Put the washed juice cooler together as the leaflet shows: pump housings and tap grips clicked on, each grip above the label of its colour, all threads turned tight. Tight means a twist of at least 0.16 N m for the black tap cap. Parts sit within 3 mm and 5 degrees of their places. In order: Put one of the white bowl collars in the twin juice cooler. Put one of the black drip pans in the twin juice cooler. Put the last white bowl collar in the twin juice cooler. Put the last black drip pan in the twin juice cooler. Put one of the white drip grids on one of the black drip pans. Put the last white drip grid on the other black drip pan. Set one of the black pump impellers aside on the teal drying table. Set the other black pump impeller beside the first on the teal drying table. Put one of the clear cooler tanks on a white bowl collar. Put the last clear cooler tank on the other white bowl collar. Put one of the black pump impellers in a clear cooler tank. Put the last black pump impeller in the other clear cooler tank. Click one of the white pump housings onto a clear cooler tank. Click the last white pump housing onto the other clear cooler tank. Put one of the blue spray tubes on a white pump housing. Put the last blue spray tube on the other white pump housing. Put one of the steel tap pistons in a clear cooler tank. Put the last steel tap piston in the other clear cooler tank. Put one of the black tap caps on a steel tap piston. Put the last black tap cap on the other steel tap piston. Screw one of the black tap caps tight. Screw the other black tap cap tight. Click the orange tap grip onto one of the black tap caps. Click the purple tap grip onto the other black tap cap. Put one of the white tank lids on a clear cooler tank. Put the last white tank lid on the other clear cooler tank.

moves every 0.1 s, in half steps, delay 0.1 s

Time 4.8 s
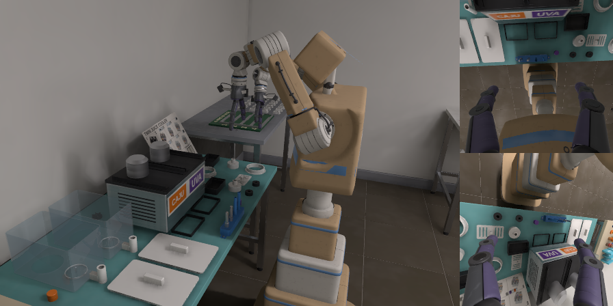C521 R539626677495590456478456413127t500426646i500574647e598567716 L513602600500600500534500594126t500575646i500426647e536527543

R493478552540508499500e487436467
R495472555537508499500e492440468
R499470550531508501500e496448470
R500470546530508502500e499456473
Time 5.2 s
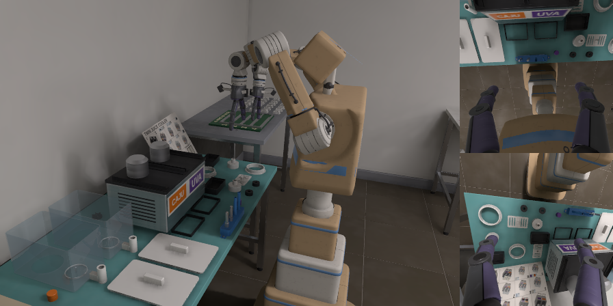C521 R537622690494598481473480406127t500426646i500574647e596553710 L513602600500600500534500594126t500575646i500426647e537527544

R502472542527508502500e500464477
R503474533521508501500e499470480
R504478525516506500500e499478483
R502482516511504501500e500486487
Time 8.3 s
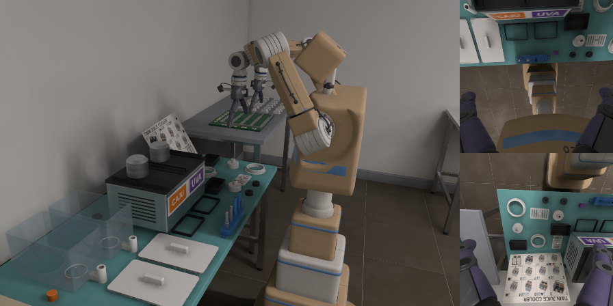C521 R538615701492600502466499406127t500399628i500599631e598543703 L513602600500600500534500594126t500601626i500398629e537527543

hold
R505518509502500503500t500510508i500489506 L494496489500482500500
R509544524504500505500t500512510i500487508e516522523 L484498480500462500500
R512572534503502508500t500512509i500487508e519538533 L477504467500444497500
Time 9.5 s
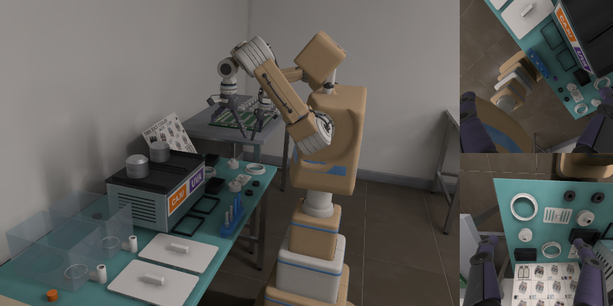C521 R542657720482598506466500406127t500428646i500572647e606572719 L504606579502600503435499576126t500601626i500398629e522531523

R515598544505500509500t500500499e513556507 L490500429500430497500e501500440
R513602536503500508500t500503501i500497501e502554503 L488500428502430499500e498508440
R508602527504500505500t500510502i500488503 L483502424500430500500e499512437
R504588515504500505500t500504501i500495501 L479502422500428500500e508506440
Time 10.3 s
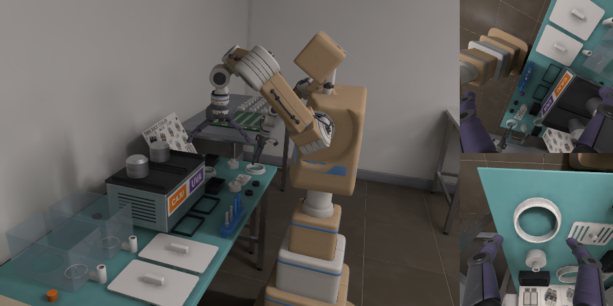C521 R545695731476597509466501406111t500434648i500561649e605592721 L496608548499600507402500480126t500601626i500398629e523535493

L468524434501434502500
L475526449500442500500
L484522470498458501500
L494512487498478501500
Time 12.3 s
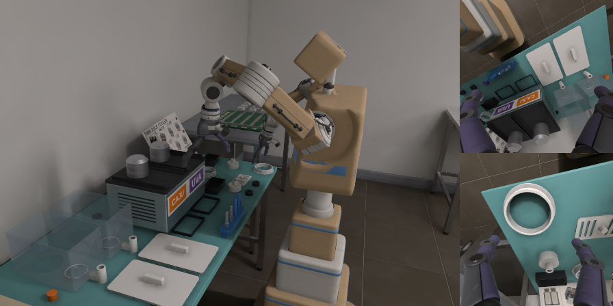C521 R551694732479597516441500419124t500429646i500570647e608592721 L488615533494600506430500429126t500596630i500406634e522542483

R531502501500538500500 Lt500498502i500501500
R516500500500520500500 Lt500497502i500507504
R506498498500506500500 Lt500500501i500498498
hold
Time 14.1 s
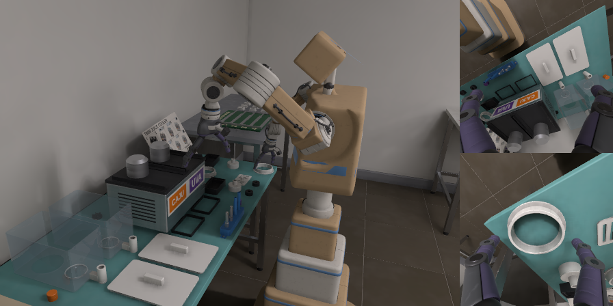C521 R556705733483597519424500435124t500429646i500570647e608597720 L488615532494600506430500429126t500594633i500406634e522542483

R502518496
hold
hold
hold
Rt500506500i500496500
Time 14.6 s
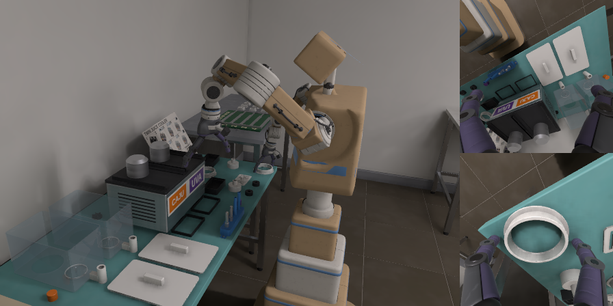C521 R556709732483597519424500435124t500429646i500569647e606600720 L488614532494600506430500429126t500594633i500406634e522542483

hold
Rt500505500
Rt500503500i500496500
hold
Rt500502500i500497500
Rt500502500i500497500
Rt500503500i500497500
Rt500503500i500497500
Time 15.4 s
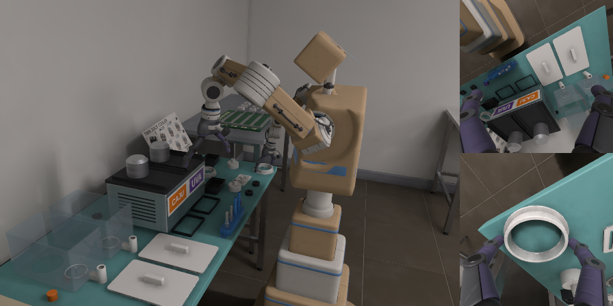C521 R556709733483597519424500435106t500439646i500561647e606599720 L488615532494600506430500429126t500594633i500406634e522542483

Rt500503500i500497500
Rt500503500i500497500
Ri500497500
Rt500497500i500497500
Rt500499500i500499500
Rt500503501i500494501
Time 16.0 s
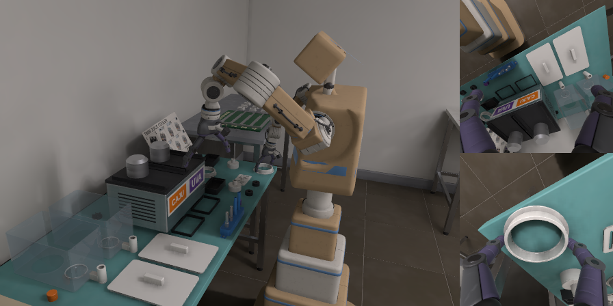C521 R556709733483597519424500435100t500440646i500557647e606599720 L488615532494600506430500429126t500594633i500406634e522542483

Rt500510501i500488501
Rt500511501i500486501
hold
Ri500486500
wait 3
R502476499
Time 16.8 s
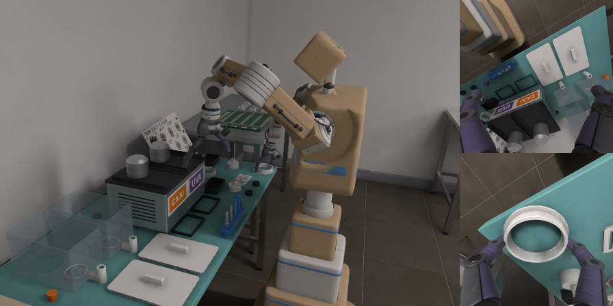C521 R556709733483597519424500435096t500443647i500555647e606599720 L488615532494600506430500429126t500594633i500406634e522542483

R498452497
R488434489500498500500e507468505
R477426477500496500500e494468502
R455434459500494500500e470474498
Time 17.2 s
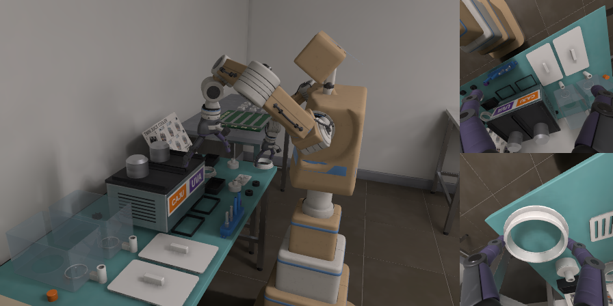C521 R554698731483597519425500434096t500443647i500555647e608595721 L488614532494600506430500429126t500594633i500406634e522542483

R438442445500494500500
R429448436502494499500
R428450435500494497500
R431448435499494498500
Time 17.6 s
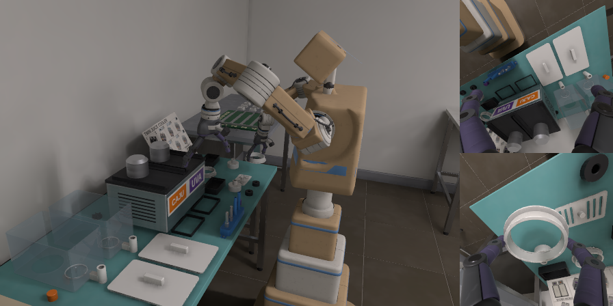C521 R541686719482597519428500431096t500443647i500555647e600590720 L488615532494600506430500429126t500594633i500406634e522542483

R433444438500494500500
R433440438500494500500e427468469 Le498500504
R436444441500494500500
R446462451500494500500
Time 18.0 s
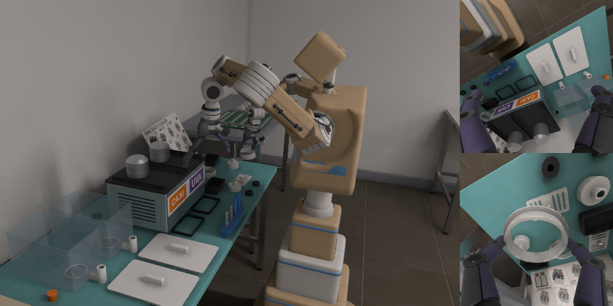C521 R526675706481597518431500428096t500443647i500555647e585585715 L488615532494600506430500429126t500594633i500406634e522542483

R461484464
R481496482500498500500
hold
hold
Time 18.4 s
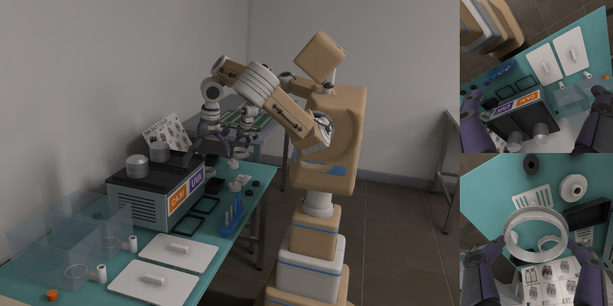C521 R519672700481597518433500426096t500443647i500555647e576583709 L488615532494600506430500429126t500594633i500406634e522542483

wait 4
R503498500
hold
hold
hold
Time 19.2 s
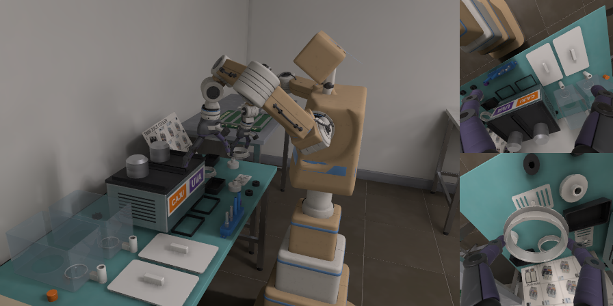C521 R519672700481597517433500426096t500443647i500555647e576583710 L488615532494600506430500429126t500594633i500406634e522542482

R503492500 L503494500
R502480499e502508503 L503480500e483502501
R502464499e505506503 L504464499e482488499
R503450500e504496502 L503450498e490468503
R504446499e503490500 L503448498e498458507
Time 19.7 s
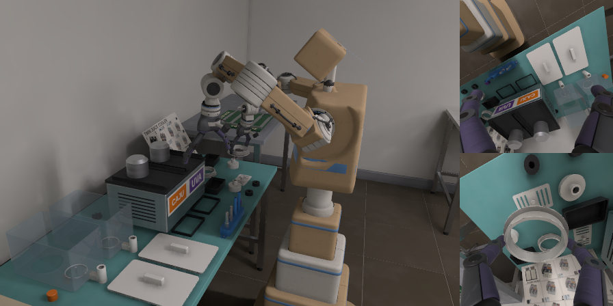C521 R519668700481597517433500426096t500443647i500555647e577583710 L488611532494600506430500429126t500594633i500406634e520541482

R504452499e500486497 L503452500e498456507
R502458499e499482496 L503456500e497458505
R502458499e498482494 L502458499e497458505
R502462499e499480496 L502464499e495460504
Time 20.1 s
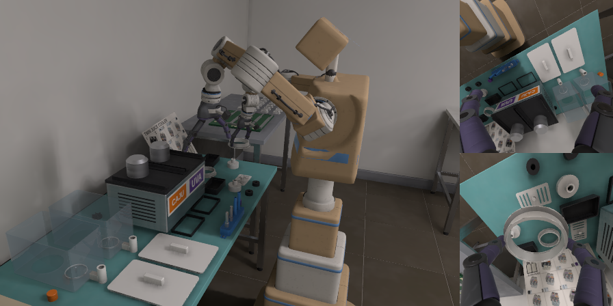C521 R519658700481597517433500426096t500443647i500555647e578580710 L488600532494600506430500429126t500594633i500406634e520532482

R502478499e498482497 L503478500e494474502
hold
hold
hold
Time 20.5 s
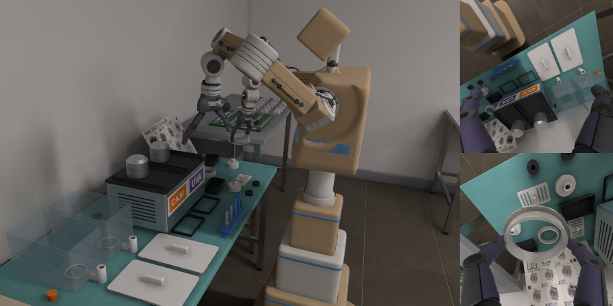C521 R519653700481597517433500426096t500443647i500555647e578577710 L488596532494600506430500429126t500594633i500406634e520526482

hold
hold
B502500502
B508499508
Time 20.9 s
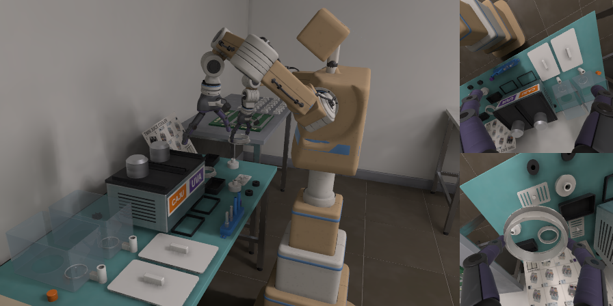C521 R519653700481597517433500426096t500443647i500555647e578577710 L488596532494600506430500429126t500594633i500406634e520526482

B517498516
B525497524
L496500501 B530496531
B535496536
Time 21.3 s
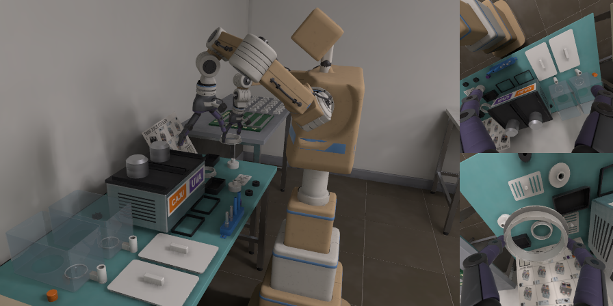C521 R505653699480597516437500422096t500443647i500555647e566577712 L483596530494600506434500425126t500594633i500406634e518526482

B539496538
B540496539
B538496539
B535497536
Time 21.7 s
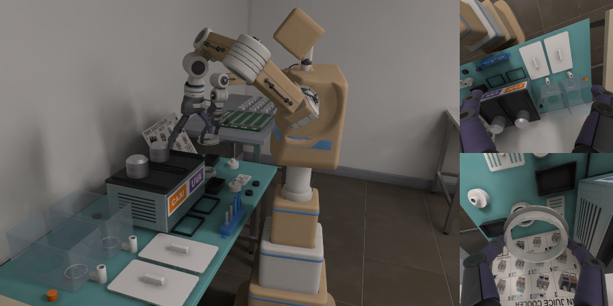C521 R476653695479597514446500416096t500443647i500555647e537577714 L474596524493600505443500418126t500594633i500406634e515526480

B532497531
B526497525
B518498518
B510499510
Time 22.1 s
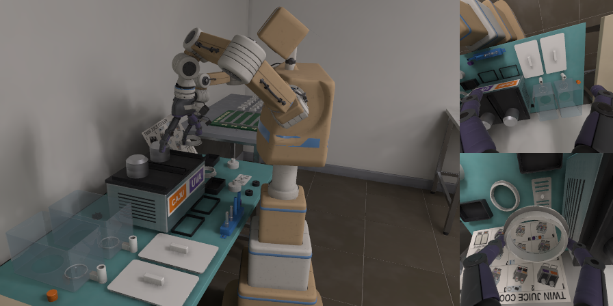C521 R456653689477597512454500411096t500443647i500555647e513577714 L468596519493600504450500413126t500594633i500406634e513526478

hold
hold
hold
hold
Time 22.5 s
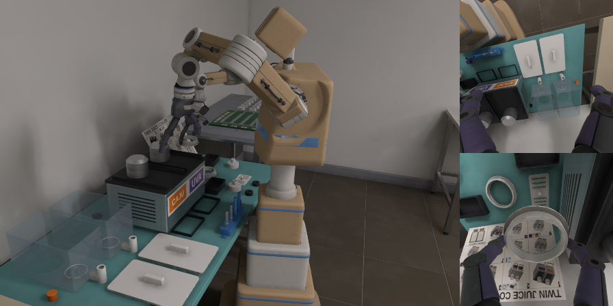C521 R454653688477597512455500411096t500443647i500555647e508577714 L469595518493600504451500413126t500594633i500406634e513526478

hold
hold
hold
R500494497
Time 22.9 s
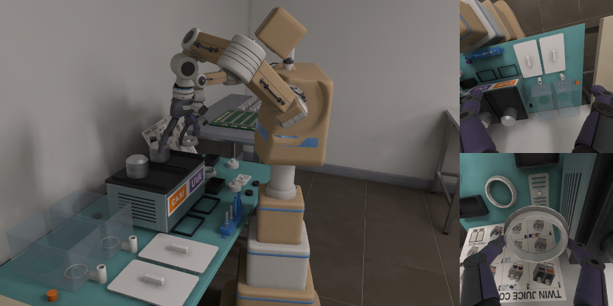C521 R454653688477597512455500411096t500443647i500555647e508577713 L468596518493600504451500413126t500594633i500406634e512526478

R485484481500496500500e478480479
R469468464500492500500e467464465
R457444452500490500500e461442454
R455426444500488500500e460424443
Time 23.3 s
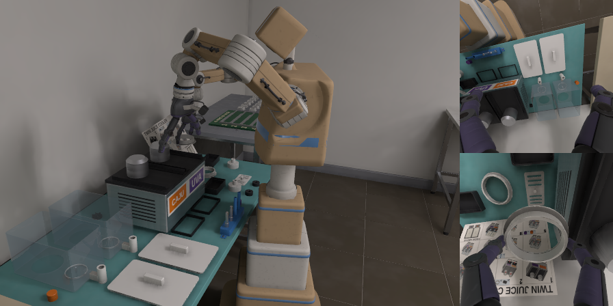C521 R449649683477597511458500409096t500443647i500555647e505573710 L468595518493600504451500413126t500594633i500406634e512526478

R461424439500490500500e463420435
R461424429500492500500e467422424
R461442421500494500500e468434408
R456458415500496500500e469448394
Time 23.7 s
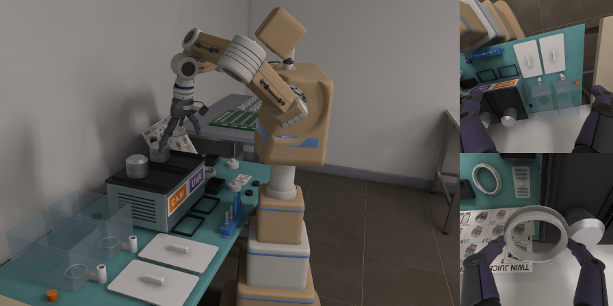C521 R439634669476597509465500406096t500443647i500555647e497557697 L468596518493600504451500413126t500594633i500406634e512526478

R453480412e472474384
R454502416498498501500
R467522439
R481534464
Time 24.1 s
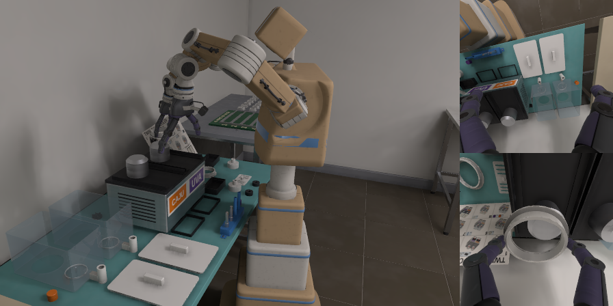C521 R429632651477597508466500406096t500443647i500555647e491550674 L468596518493600504451500413126t500594633i500406634e512526478

R496526485
hold
R504498502501500502500
hold
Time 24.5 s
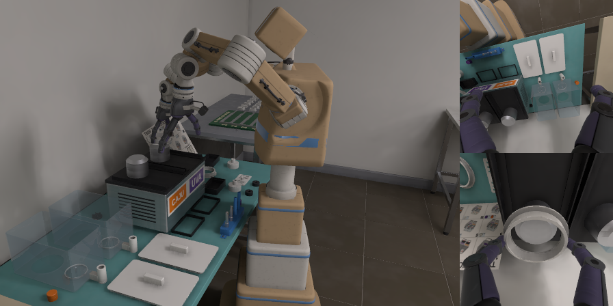C521 R427636647476597508466500406096t500443647i500555647e490555667 L468596518493600504451500413126t500594633i500406634e512526478

hold
hold
hold
R505498506
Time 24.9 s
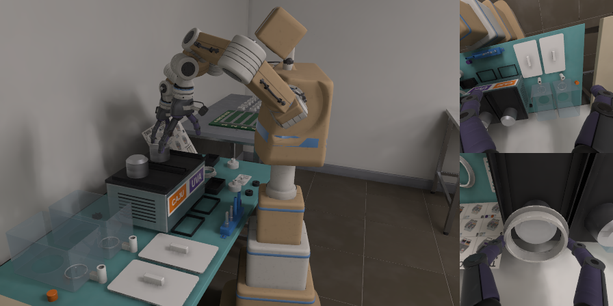C521 R427636647476597509466500406096t500443647i500555647e490555666 L468596518493600504451500413126t500594633i500406634e513526478

hold
hold
R505498503
hold
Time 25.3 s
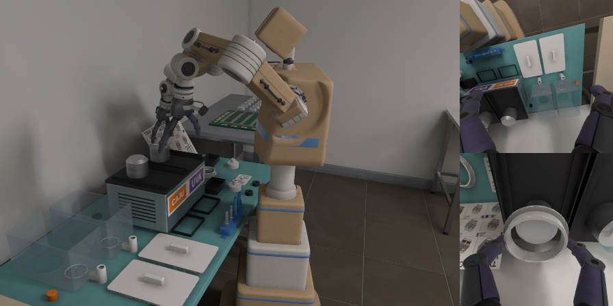C521 R427636648476597509466500406096t500443647i500555647e490555667 L468596518493600504451500413126t500594633i500406634e512526478

hold
R503506500
R501516502499500498500
R501522502
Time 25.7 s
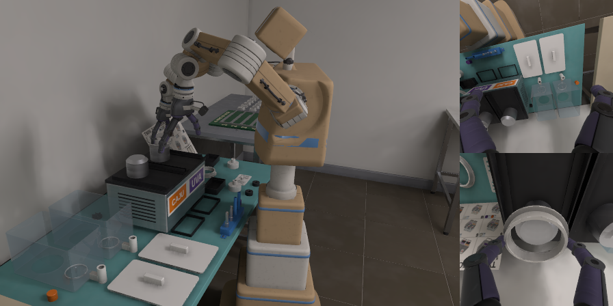C521 R427638648476597509467500406096t500443647i500555647e490555667 L468596518493600504451500413126t500594633i500406634e512526478

R504526502
R504530502
R504534502
R504540502
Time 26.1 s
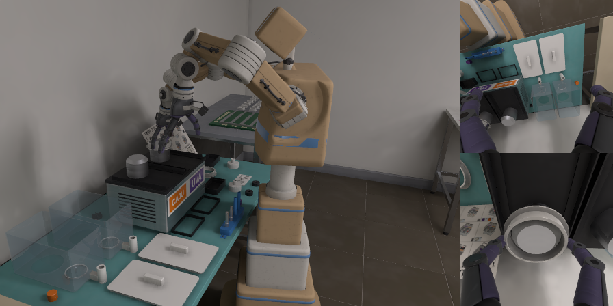C521 R427644648477597509466500406096t500443647i500555647e489559666 L468596518493600504451500413126t500594633i500406634e512526478

R504546502
R504544502
R504542502
R505532503
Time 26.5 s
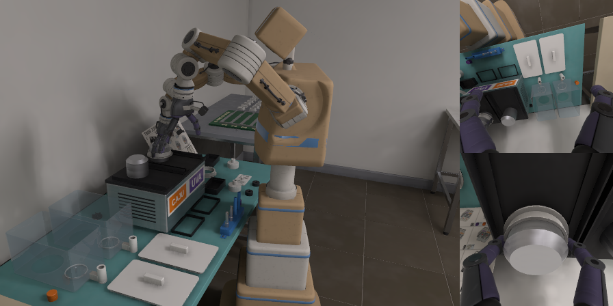C521 R427654648477597509466500406096t500443647i500555647e489566665 L468596518493600504451500413126t500594633i500406634e513526478

R504522502
R504508502
hold
hold
